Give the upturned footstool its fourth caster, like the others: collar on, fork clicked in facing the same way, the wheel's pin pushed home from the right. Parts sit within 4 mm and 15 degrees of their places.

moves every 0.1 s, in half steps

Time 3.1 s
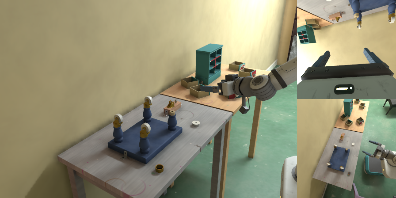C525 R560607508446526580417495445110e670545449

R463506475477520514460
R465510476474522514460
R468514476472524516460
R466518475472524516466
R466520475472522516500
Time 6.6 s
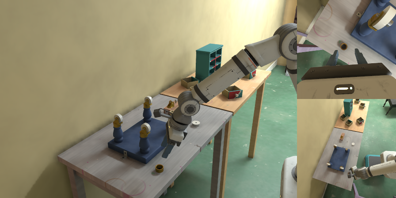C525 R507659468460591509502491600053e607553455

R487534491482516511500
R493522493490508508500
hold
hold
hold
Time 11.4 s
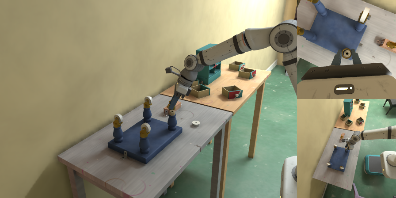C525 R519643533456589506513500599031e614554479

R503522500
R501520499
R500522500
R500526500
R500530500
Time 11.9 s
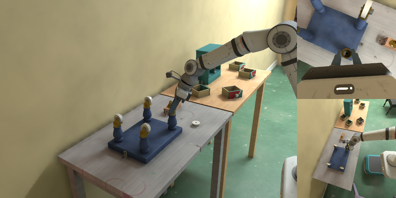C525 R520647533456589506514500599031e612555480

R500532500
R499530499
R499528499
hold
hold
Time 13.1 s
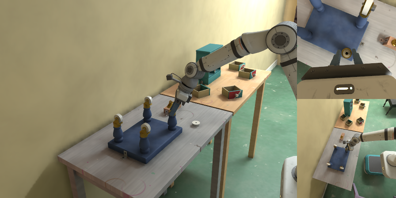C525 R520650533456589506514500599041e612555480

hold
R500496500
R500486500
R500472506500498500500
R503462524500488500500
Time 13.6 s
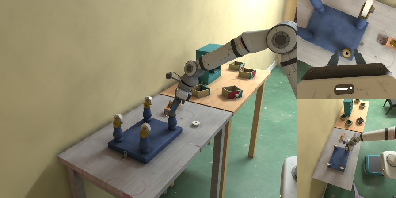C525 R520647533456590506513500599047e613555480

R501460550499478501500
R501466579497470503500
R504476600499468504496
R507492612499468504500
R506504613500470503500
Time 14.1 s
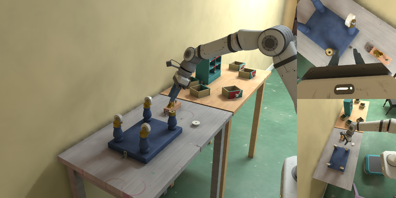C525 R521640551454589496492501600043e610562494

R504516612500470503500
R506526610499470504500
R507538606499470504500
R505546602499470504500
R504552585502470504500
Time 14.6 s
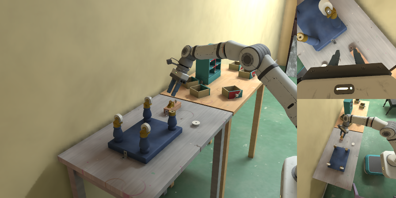C525 R522647581456587481462501593043e602585518

R503554568502470504500
R504544544500472503500
R503536527500476503500
R501518511500486503500
hold
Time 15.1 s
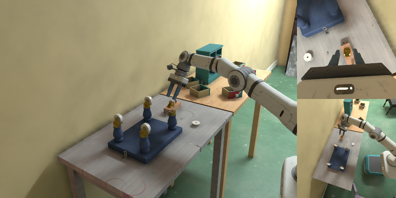C525 R523658592459587471443500582043e598611531

R500498500
hold
hold
hold
R499516499
R497534497500502500500
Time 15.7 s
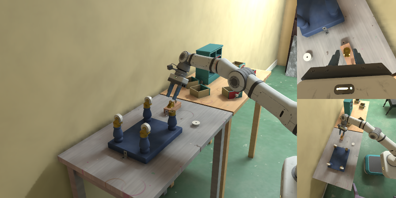C525 R523659592459586471443500582043e598612531

R496544496500504500500
R494542495
R491534495
R490526493
R491512495
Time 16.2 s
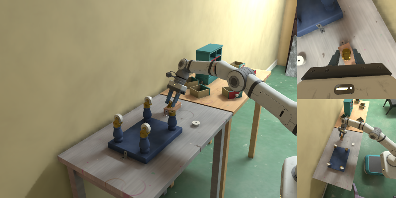C525 R522668591458586472444500583043e597611531

hold
hold
R503500500500500500460
R503500500500500500460
R500498500500500500460
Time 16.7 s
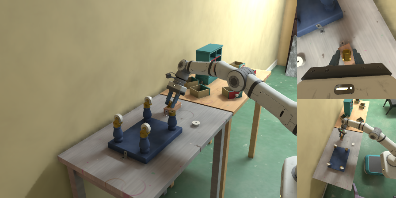C525 R521669591458586472444500583036e597611530

R500498500500500500460
hold
hold
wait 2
R500490500
R500478500
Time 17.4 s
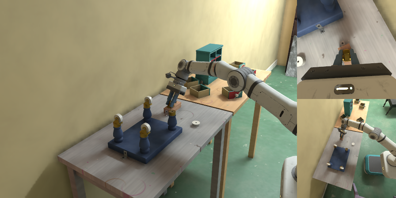C525 R521669591458586472444500583023e597611530

R500460500
R500448497500502500500
R501442484497510497500
R500442467495522493500
R499444456494530492500
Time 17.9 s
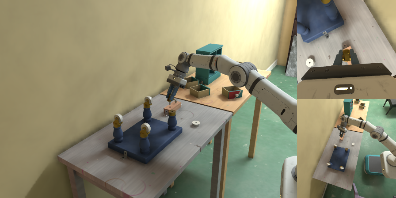C525 R521658589458587473448502585023e598602527

R499450450494534489500
R500458446494534489500
R500462443495536488500
R501464442497536489500
R500468441500536492500
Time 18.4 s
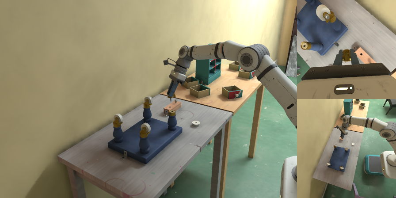C525 R521646574459590483480510598023e602580512

R500472441501536493500
R501472439503536494500
R500476441504536496500
R500478438506536497500
R500480438506536500500
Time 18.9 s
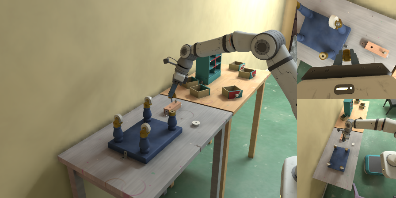C525 R520639558460591499513507599023e607564495

R500480438507536501500
R500482438510536504500
R498486436510536504500
R498488436510536507500
R498492439509536508500
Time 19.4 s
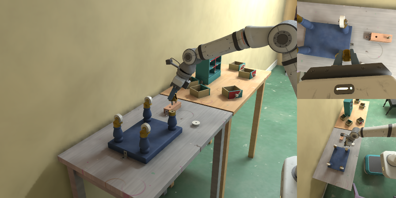C525 R520636544459590517541501591023e614553479

R499496448508530510500
R501500460505524507500
R500502479503514503500
R501500493501506501500
hold
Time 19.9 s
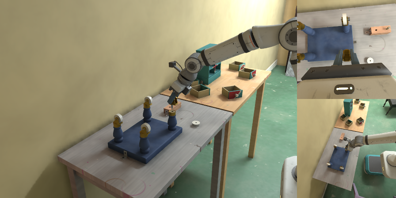C525 R520635533459586531559499581023e618550471

hold
R500498500
hold
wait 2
R500508500
R500518500
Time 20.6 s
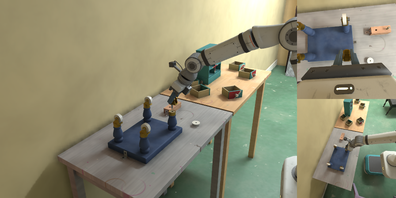C525 R520636534459586530559500581023e618550472

R500524500
R500522500
R501522501
R500524500
R501528499
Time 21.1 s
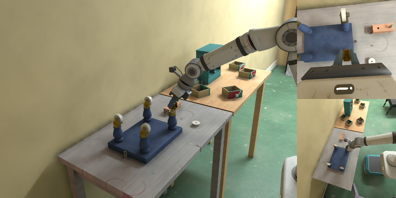C525 R520641534459586531559500581023e616551473

R501528499
R500526500
R500526500
R501536499
R501548499
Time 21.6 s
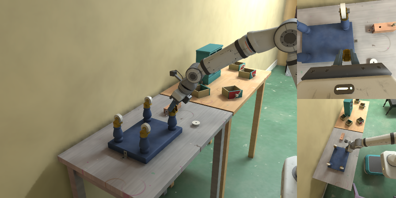C525 R520645534457585531559500581023e614552474

R500554500
R501554499
R501542499
R501526499
R501510499
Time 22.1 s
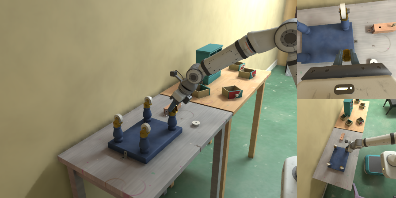C525 R520646534457584532559500581023e614552474

R501498499
R501496499
hold
hold
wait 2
R501496499498500496514
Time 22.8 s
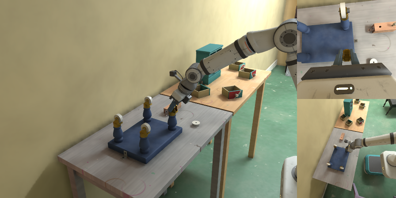C525 R520646534458585531559500581023e615552473

hold
hold
R500500500499500499500
R500502500
hold
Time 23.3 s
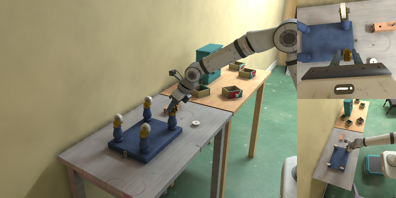C525 R520645534459586530559500581037e614552474

R501490499500500500523
R500474500
R503452503500506500500
R507436507503518500500
R518422510503528500500
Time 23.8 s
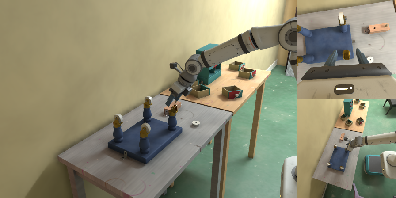C525 R521635535461586534565499576060e617550471

R526408516504532501500
R544412526503532503500
R563430535503532503500
R573470542503532500500
R576522541503532500500
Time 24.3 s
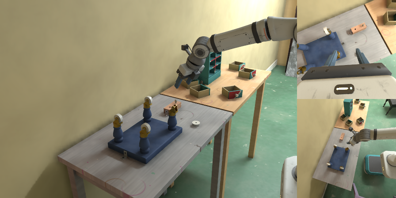C525 R535619542472584546584499554060e627547467

R567568536504532501500
R557590530504532501500
R544596523503532500500
R535600518503532500500
R530604514504532501500
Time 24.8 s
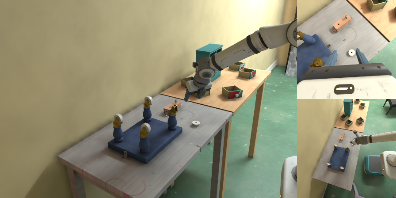C525 R547643549485583554596499529060e624548470

R526606510504532501500
R522600509503534503500
R517592508503534503500
R514576505503530503500
R510556504503528500500
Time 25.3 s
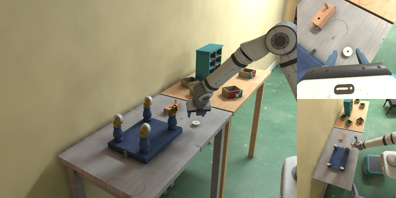C525 R552666551499581559600500501060e610555478

R506532503503520500500
R503514500501510501500
hold
hold
hold
hold
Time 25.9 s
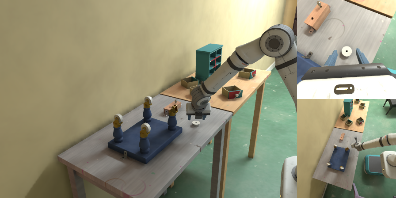C525 R553669551503580559600500494060e607557480

R500512503
R500526506
R500534506
R502532507
R502526510
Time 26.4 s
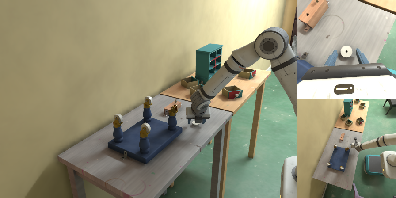C525 R553676553503580559600500494060e604560483

R501518514
R500508508
hold
hold
R500500500500500500460
R500500500500500500460
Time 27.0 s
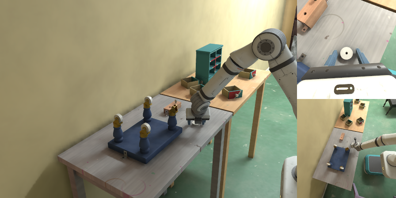C525 R553678554503580559600500494059e602561484

R500500500500500500460
R500500500500500500460
R501500501500500500460
hold
hold
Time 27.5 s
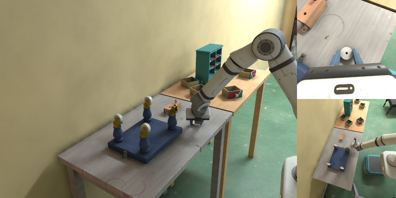C525 R553678554503580559600500494038e602561485

hold
R500488500
R499476499497502500500
R498464496489504503500
R495462493479506508500
R492458490471508511500
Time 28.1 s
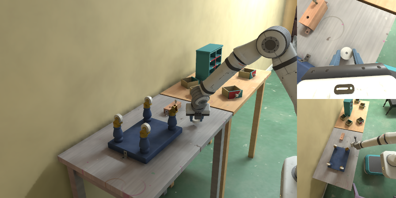C525 R553671554503585553600502492038e606559483

R489460488465510512500
R486460485462512512500
R485462484461512513500
R485460484463512515500
R485460484463510515500
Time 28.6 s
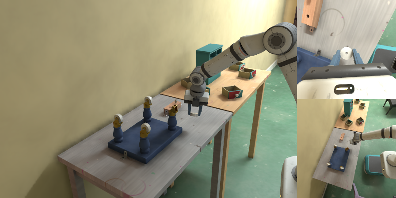C525 R550662550497596527598508481038e612556485

R482460481463510515500
R479460481463510515500
R479460481464512513500
R479460481464512513500
R476460481464512513500
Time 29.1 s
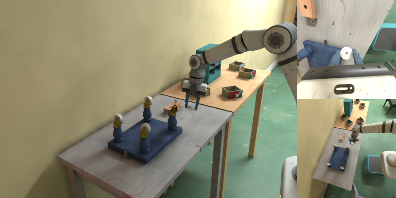C525 R545651545485599493594512467038e614557489

R475460480463510515500
R473462479463510515500
R472462480461512513500
R471464479462512512500
R468464479464510513500
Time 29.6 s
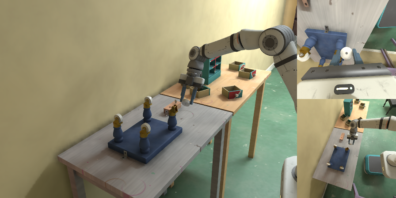C525 R537641540471589464588510454038e613561495

R468466476464510513500
R465468476463512515500
R462472476463512515500
R462476476464512513500
R463486478468510512500
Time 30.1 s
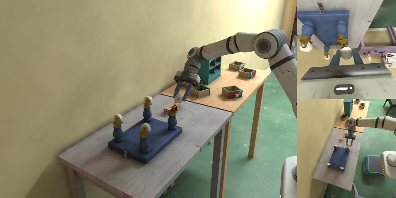C525 R528633534457569441583504444038e610565500

R466496480476508508500
R480500487486504506500
hold
hold
hold
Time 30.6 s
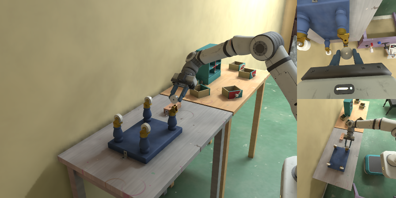C525 R524633531452559435580501441038e608567502

hold
R500498500
hold
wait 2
R500508500
R500516500
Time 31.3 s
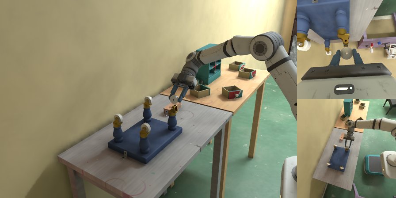C525 R524634531452560436580501441038e608568502

R500518500
R500512500
R500508500
R500508500
R501514499
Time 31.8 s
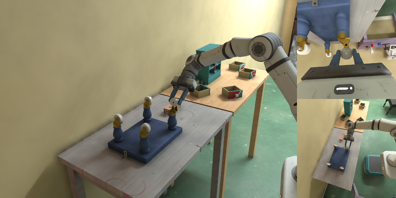C525 R524637531452560436580501441038e607568503

R501520499
R500526500
R500526500
R500520500
R501514501
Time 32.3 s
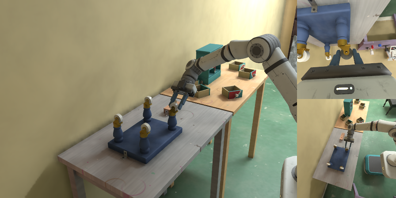C525 R524643531452559436580501441038e606570504

hold
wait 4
R500500500500500500516
hold
hold
hold
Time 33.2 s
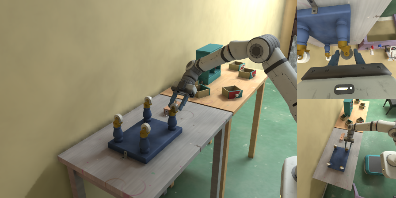C525 R524644532452559436580501441049e606570505

hold
hold
R504494504
R511484512
R514480526506498497500
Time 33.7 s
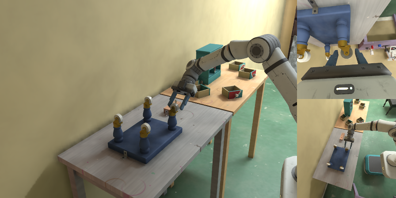C525 R524642533452559436580501441054e607570505

R512488540517496493500
R508500548526494489500
R507506552532494486500
R506508554535492485479
R506510554536492484500
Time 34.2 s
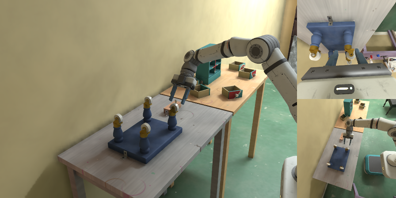C525 R527642545461577449584505445054e606571506

R506510554539492484500
R507510555539492484500
R506510556537492485500
R506512556536492484500
R504512555536492484500
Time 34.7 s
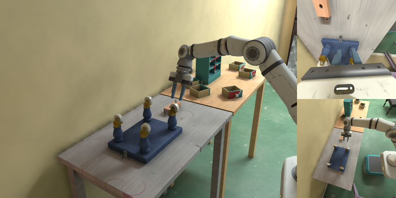C525 R528645559476594475588510454033e603573506

R504514555537494485500
R506514556537494485500
R504512555537492485500
R504512555536492484500
R504514555536492484500
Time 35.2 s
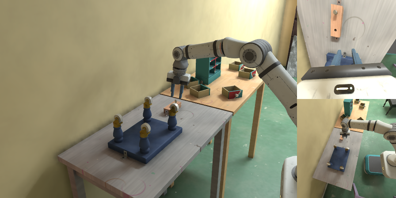C525 R530648573490599505592511464033e599575505

R504514555539492484500
R504514555539492484500
R506514554537492485500
R504516552537492485500
R503516551537492485500
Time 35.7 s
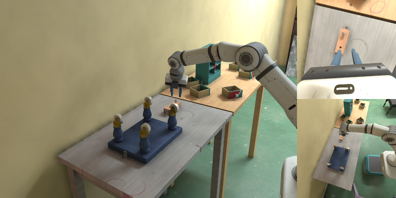C525 R531652588502593537596508474033e595577504

R503518551536492484500
R505522551536492484500
R502522548537492485500
R502522542535494485500
R503524535529494489500
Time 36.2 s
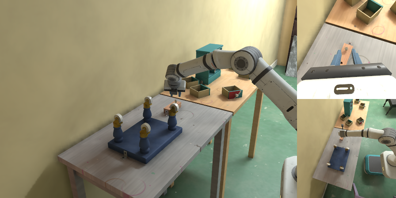C525 R531656599510578562598503481033e591582504

R501518525521496492500
hold
hold
hold
hold
